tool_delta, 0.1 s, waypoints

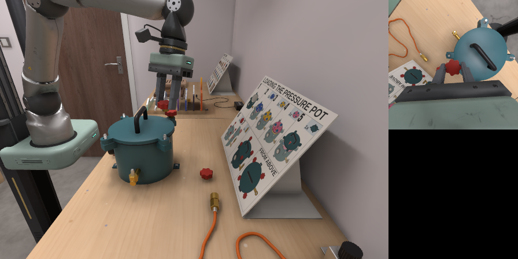R -73 159 509, -15 97 -19, -79 0 62, 37. Base. Camera 396, 0 42 91, 100 -1 0

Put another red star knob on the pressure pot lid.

R537533506508500466490 B500500500
